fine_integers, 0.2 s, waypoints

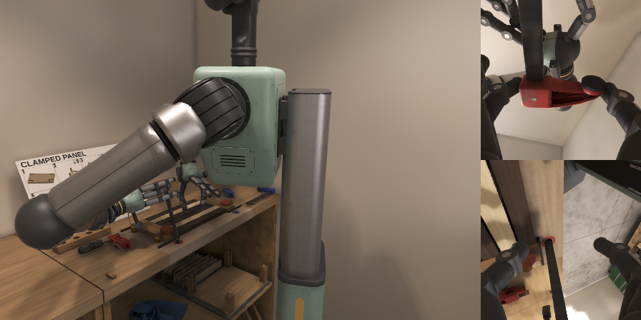R 277 -225 964, -26 42 -87, -86 30 41, 69, tips 0 -44 145, 23 103 129, 0 43 147, -23 103 129. L 371 -147 1044, -41 -90 11, 88 -43 -22, 79, tips 0 51 145, 23 -78 145, 0 -46 147, -23 -83 143. Base. Camera -119 852 1413, 20 -95 -24, -98 -21 1
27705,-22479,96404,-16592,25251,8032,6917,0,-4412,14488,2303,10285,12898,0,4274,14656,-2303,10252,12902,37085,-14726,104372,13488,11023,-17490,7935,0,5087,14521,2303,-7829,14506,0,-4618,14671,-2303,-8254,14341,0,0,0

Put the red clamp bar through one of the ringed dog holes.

27676,-22442,96415,-16593,25252,8030,6956,0,-4451,14488,2303,10208,12925,0,4322,14653,-2303,10260,12893,35737,-14132,104450,13756,10357,-17050,6464,0,1968,14134,2303,-7834,14502,0,-214,13574,-2303,-8220,14359,14,-8,-2
